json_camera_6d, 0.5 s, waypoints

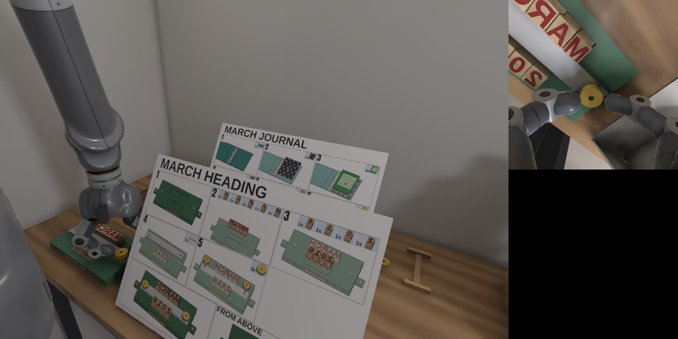R -292 182 609, -2 91 42, 97 -7 21, 26, tips 0 -26 158, 30 124 158, 0 23 160, -30 124 157. Base. Camera 1265, 2 -91 -42
{"arm": {"position": [-0.292, 0.182, 0.609], "rotation": [-0.226, -0.412, 0.883, 0.974, -0.074, 0.215], "gripper": 0.026, "thumb": [0.000, -0.026, 0.158], "index": [0.030, 0.124, 0.158], "middle": [0.000, 0.023, 0.160], "ring": [-0.030, 0.124, 0.157]}, "base": [0.000, 0.000, 0.000]}

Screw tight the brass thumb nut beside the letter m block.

{"arm": {"position": [-0.292, 0.179, 0.611], "rotation": [-0.843, -0.242, 0.481, 0.538, -0.339, 0.772], "gripper": 0.026, "thumb": [0.000, -0.026, 0.158], "index": [0.030, 0.124, 0.157], "middle": [0.000, 0.023, 0.160], "ring": [-0.030, 0.124, 0.157]}, "base": [0.000, 0.000, 0.000]}
